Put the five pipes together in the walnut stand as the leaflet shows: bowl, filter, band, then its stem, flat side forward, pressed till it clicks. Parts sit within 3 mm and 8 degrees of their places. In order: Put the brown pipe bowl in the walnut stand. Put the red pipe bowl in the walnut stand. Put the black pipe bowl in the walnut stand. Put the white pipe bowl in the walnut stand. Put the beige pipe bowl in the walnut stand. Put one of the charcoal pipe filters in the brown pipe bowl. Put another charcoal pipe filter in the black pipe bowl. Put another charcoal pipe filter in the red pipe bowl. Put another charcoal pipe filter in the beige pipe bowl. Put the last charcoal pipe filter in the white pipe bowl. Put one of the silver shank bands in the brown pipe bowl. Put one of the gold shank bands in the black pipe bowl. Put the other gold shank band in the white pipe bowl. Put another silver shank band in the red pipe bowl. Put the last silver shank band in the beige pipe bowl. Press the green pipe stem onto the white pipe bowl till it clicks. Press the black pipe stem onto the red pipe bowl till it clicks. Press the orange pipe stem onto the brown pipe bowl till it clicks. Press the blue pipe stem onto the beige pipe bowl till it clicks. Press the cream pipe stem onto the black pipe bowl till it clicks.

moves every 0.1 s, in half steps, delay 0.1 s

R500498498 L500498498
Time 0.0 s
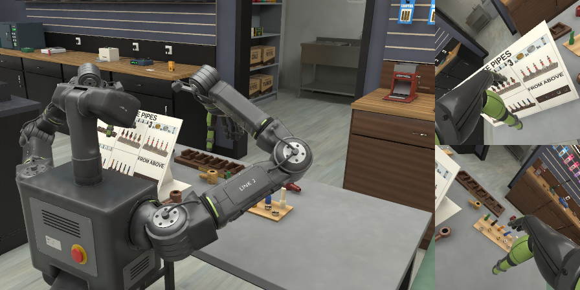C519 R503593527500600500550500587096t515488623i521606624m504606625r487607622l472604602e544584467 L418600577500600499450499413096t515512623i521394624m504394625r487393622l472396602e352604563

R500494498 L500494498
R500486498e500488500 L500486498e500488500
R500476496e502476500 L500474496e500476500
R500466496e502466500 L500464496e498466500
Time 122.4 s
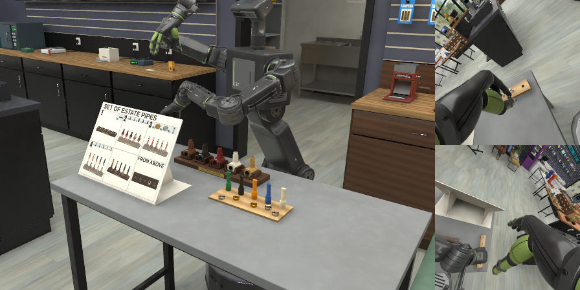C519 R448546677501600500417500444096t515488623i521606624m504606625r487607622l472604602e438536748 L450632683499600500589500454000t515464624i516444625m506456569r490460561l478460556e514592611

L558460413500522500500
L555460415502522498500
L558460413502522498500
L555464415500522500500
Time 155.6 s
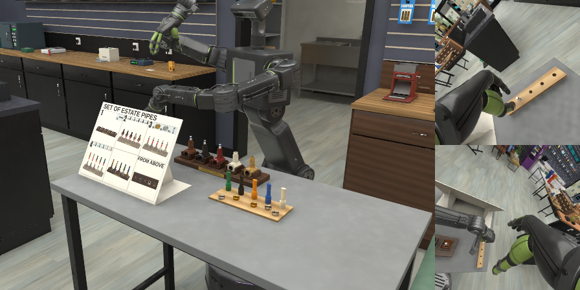C519 R448546678500600500417500444096t515488623i521606624m504606625r487607622l472604602e438536749 L425635668500600500581500441009t515471625i515436626m507457574r490459565l478461559e509581612

L498536500
L504516498
L504504498
hold
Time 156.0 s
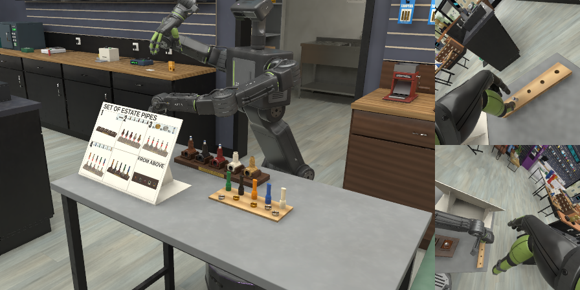C519 R448546677500600500417500444096t515488623i521606624m504606625r487607622l472604602e438536748 L424642668499600500581501442009t515471625i515436626m507457574r490459565l478461559e508585615

hold
hold
L504498500
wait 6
L504496496
hold
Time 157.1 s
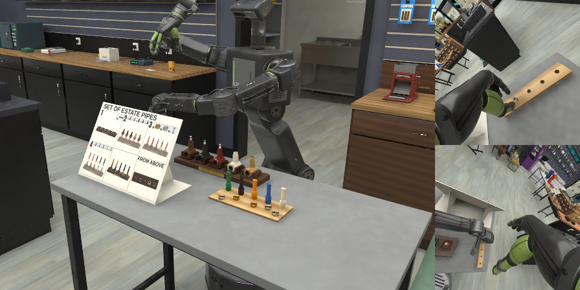C519 R448546677500600500417500444096t515488623i521606624m504606625r487607622l472604602e438536749 L424642668499600500581501442009t515471625i515436626m507457574r490459565l478461559e508585615

hold
L504498500
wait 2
L502502502
L500506506
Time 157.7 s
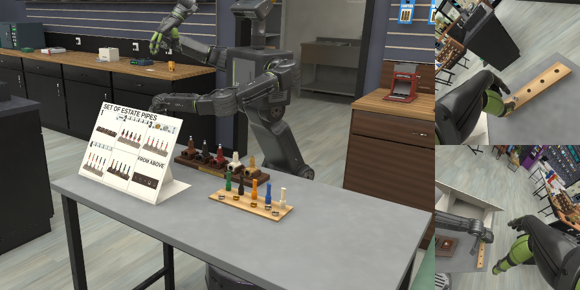C519 R448546677500600500417500444096t515488623i521606624m504606625r487607622l472604602e438536749 L424642668499600500581501442009t515471625i515436626m507457574r490459565l478461559e508585615

L502510506500502500500
L502512502
L502514500
L504514500t500498500i500501500
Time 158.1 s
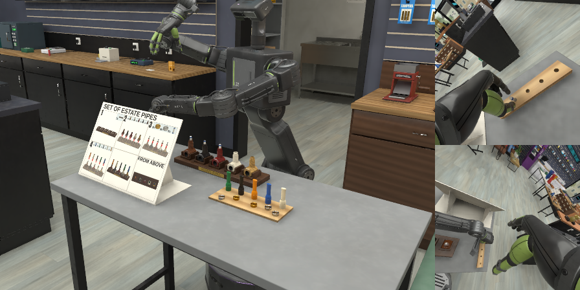C519 R448546677500600500417500444096t515488623i521606624m504606625r487607622l472604602e438536749 L424645669499600500581501441009t515471625i515436626m507457574r490459565l478461559e508587616

L504508500t501494499i501505499m500500499r500500499l500500499
L504502498t500498500i500501500m499500500r500500501l501500500
L504500500t500499500i500501500
Lt500496500i500503500m500500501
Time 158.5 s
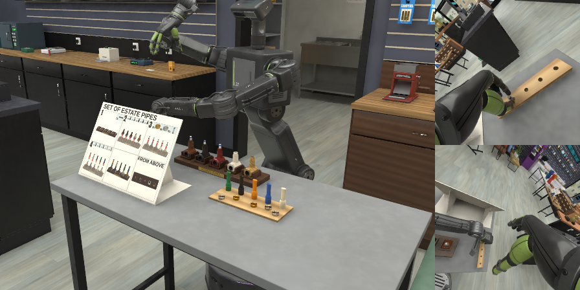C519 R448546677500600500417500444096t515488623i521606624m504606625r487607622l472604602e438536749 L424647669499600500581501441004t515467624i516439625m506457574r490459566l479461559e508588617

L502498500t500495500i500504500l500500501
Lt500495500i500505500
Lt499495500i500504500
Lt499499500i500502500
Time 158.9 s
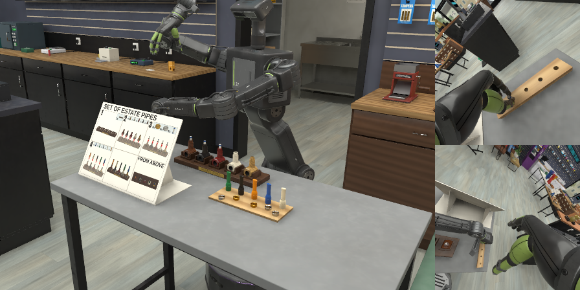C519 R448546677500600500417500444096t515488623i521606624m504606625r487607622l472604602e438536749 L424647669499600500581501441000t515464625i516442626m506457575r490459566l479461560e508588617

Lt500496498i500504498m500500498r500500498l500500499
Lt501496498i501504498m500500497r500500497l500500497
Lt501493498i501506498
Lt501494499i501505499m500500497r500500497
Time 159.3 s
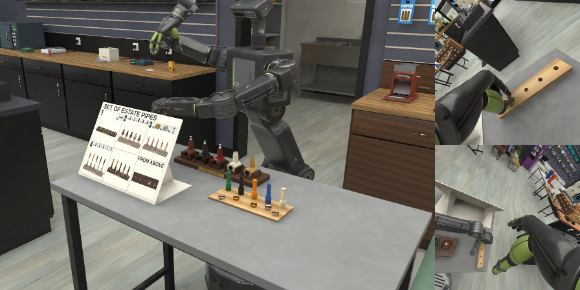C519 R448546677500600500417500444096t515488623i521606624m504606625r487607622l472604602e438536749 L424647669499600500581501441000t515463624i516443625m506457572r491459564l479461558e508588617

L504494500m500500497r499500497l500499498
L504482500
L504468498
L506450496
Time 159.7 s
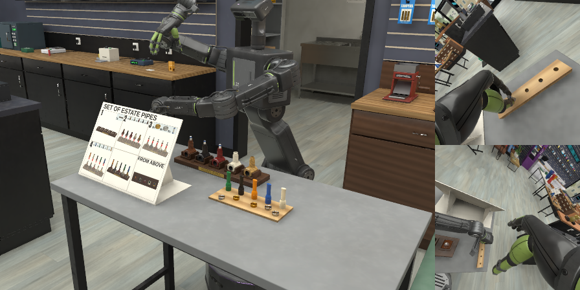C519 R448546677501600500417500444096t515488623i521606624m504606625r487607622l472604602e438536749 L424645669499600500581501441000t515462625i516443626m507457569r490459561l478460556e508588617

L512436492500502500500
L534436483498510498500
L555440469498518496500e525464452
L573454455498522494500
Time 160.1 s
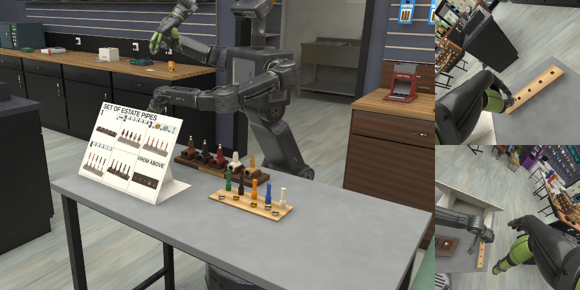C519 R448546677501600500417500444096t515488623i521606624m504606625r487607622l472604602e438536749 L428633666500600499578500437000t515462625i516443626m507457569r490459561l478460556e510582612

L585468449496526492500
L591476448496530492500
L591478448496530492500
L591480448496530492500
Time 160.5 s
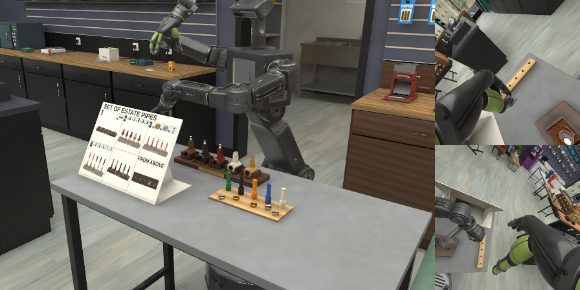C519 R448546677500600500417500444096t515488623i521606624m504606625r487607622l472604602e438536749 L446626655504600496564495423000t515462625i516443626m507457569r490459561l478460556e520578599

L589478448498530492500
L591478448500532494500e563492459
L591478448500532496500e567490461
L591478446500532496500e569492465
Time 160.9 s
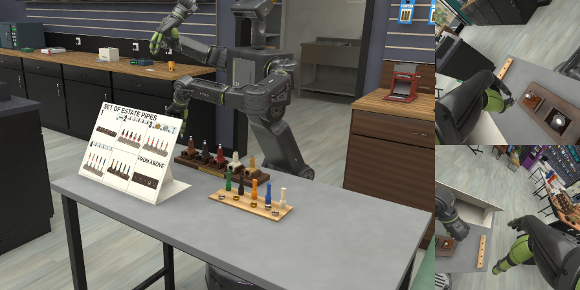C519 R448546677500600500417500444096t515488623i521606624m504606625r487607622l472604602e438536749 L466621644506600493544492411000t515462625i516443626m507457569r490459561l478460556e534576589

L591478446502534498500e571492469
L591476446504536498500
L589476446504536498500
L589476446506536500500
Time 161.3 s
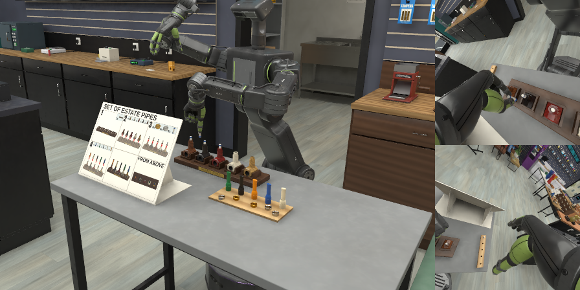C519 R448546677500600500417500444096t515488623i521606624m504606625r487607622l472604602e438536749 L485616632505600494520493402000t515462625i516443626m507457569r490459561l478460556e550574581

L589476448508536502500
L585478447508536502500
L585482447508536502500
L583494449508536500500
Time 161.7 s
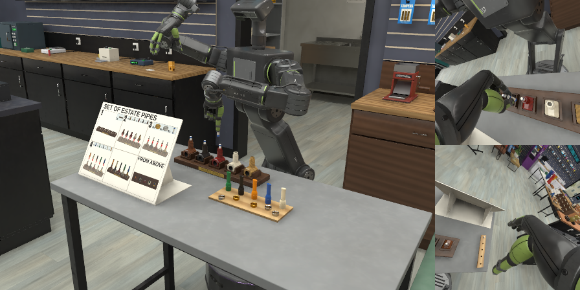C519 R448546677500600500417500444096t515488623i521606624m504606625r487607622l472604602e438536749 L506611619500600499490499400000t515461624i516444625m507457569r490459561l478460556e571574578

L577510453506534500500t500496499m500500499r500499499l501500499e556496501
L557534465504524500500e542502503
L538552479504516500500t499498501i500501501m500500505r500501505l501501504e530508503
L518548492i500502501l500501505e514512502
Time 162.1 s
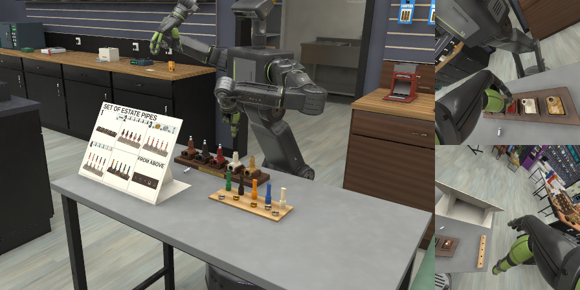C519 R448546677500600500417500444096t515488623i521606624m504606625r487607622l472604602e438536749 L518616611499600503473502404000t516459624i517446625m507457569r490459560l479460555e580573578

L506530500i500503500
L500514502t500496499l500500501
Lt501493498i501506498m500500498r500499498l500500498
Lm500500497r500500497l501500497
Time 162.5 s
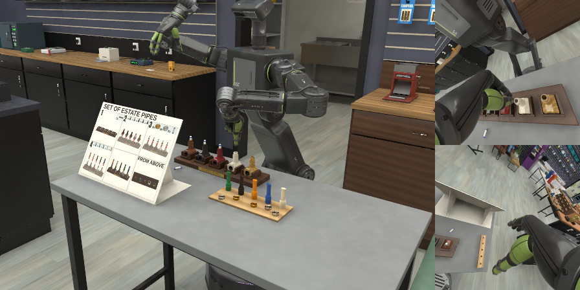C519 R448546677500600500417500444096t515488623i521606624m504606625r487607622l472604602e438536749 L519622610500600503471503404000t515459625i516447626m507457574r490460566l478461560e582575579

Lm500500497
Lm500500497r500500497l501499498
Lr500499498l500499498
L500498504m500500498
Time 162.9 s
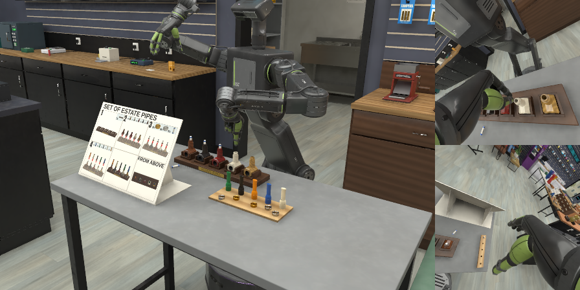C519 R448546677500600500417500444096t515488623i521606624m504606625r487607622l472604602e438536749 L519622610500600503471503404000t515458625i517447626m507457570r490460562l479460556e582575579

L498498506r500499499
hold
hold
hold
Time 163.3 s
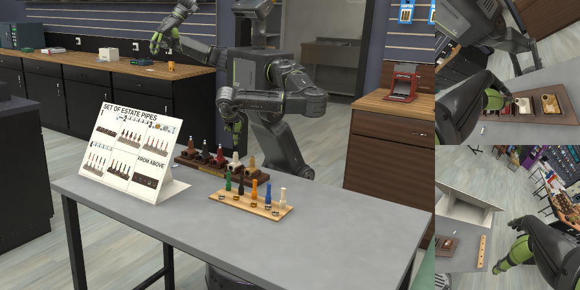C519 R448546677500600500417500444096t515488623i521606624m504606625r487607622l472604602e438536749 L519622611500600503471503404000t515458625i517447626m507457569r490459561l478460555e581575579

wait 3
Lt500496498i500502499
Lt500508501i499488502
Lt499527503i498471503m500500502r500500501
Lt497546500i497458500m500500504r500500502l500500502
Lt501539499i499459496m500500502r500499503
Lt502531496i501474495m500500502r500500503
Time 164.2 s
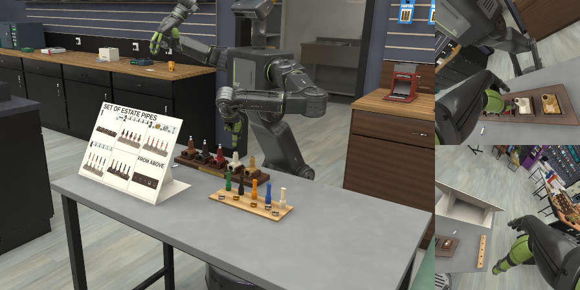C519 R448546677500600500417500444096t515488623i521606624m504606625r487607622l472604602e438536749 L519622611500600503471503404027t514480628i515420629m507457571r490459562l478460556e581575579

Lt502517497m500500503l500500502
hold
Lr500501501
L500482502t500486501i500511502r500501501l501501501
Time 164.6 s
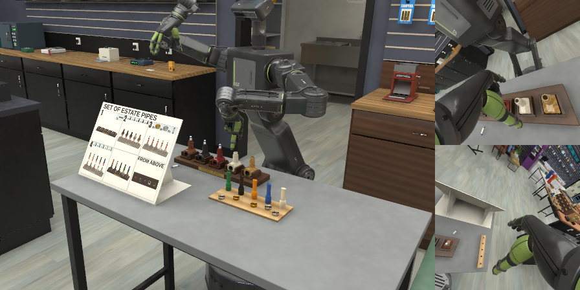C519 R448546677500600500417500444096t515488623i521606624m504606625r487607622l472604602e438536749 L519622611500600503471503404070t515511623i515395624m507457574r490459565l478460558e581575579

L496454504500498500500t500483499l501501501
L482432508498492500500t500484497i500512501r500500501
L462420513498484498500t500489490i500511493
L444418519498478496500t500489484i499510490
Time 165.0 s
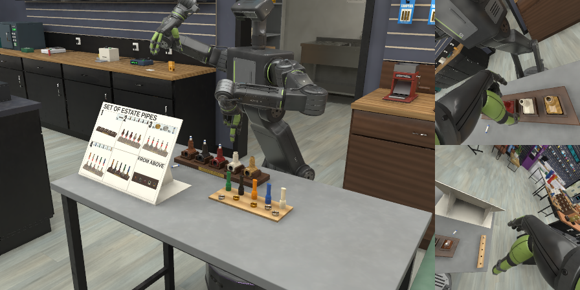C519 R448546677500600500417500444096t515488623i521606624m504606625r487607622l472604602e438536749 L517614611499600503474503404049t515496623i515406626m507457575r490460566l479461559e580573578

L432420521498474494500t501490486i501512482
L424434523498470494500t501488491i501510487e432472501
L416452525498464494500t501489497i502510492
L412472526498464494500t501488499i501510498
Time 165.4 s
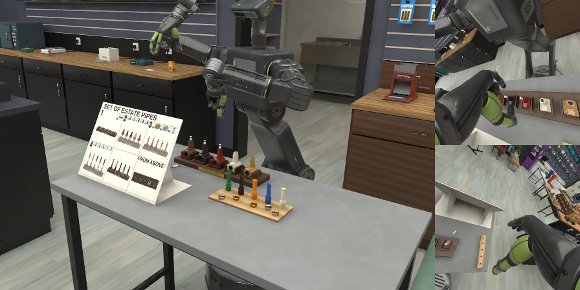C519 R448546677500600500417500444096t515488623i521606624m504606625r487607622l472604602e438536749 L503597615503600502493502400028t516483607i516422609m507457575r490460566l479461559e566568578

L407488528498462494500i501511500
L409506528496464496500i500505500
L410520526496464496500t500498500i500505500
L418542523498468498500t500504500i501504499m500500499r500500499e444510519
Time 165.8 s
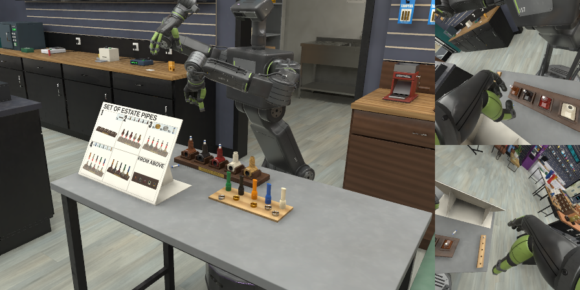C519 R448546677500600500417500444096t515488623i521606624m504606625r487607622l472604602e438536749 L480595621509600502524500403010t517471606i517434608m507457575r490460566l479461559e547566582

L434572519498476498500t500502500i500502500r499500500e464522515
L450592515498480498500t500501499i500502499r500500499e474536514
L462600511498484500500t500493497i501506497m500500498r500500498l500500498e476544514
L468606509498486500500t500499500i500502500m499500500r501500500l501500500e482546514
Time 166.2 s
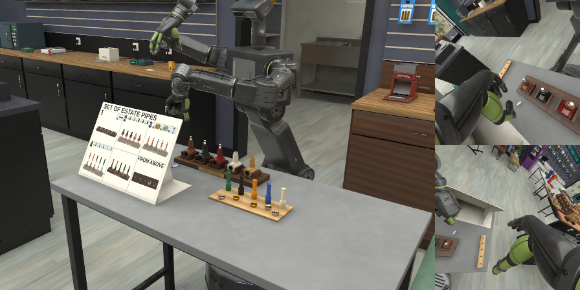C519 R448546677500600500417500444096t515488623i521606624m504606625r487607622l472604602e438536749 L467608625511599503540498408011t517473606i518436607m507457574r490460566l479461559e541570585

L470606507498488500500t501495499i501505499m500500499r500500499l500500499
L472604508498488500500t500501502i499496502m500500502r500500501l500500501
L474604510500490500500
L478598508500492500500r500500501
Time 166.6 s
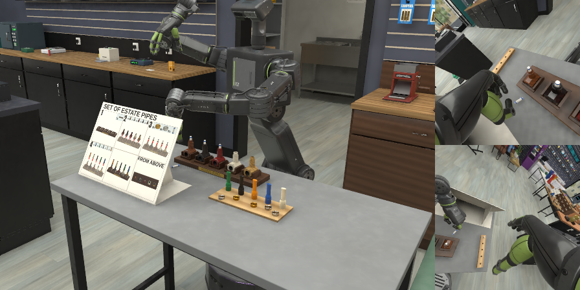C519 R448546677500600500417500444096t515488623i521606624m504606625r487607622l472604602e438536749 L460631626513599503549496413005t518468605i518440606m506457573r490460565l479461559e536580588

L484588506498492500500e482538522
L490570504e486526518
L496546502
L502524502
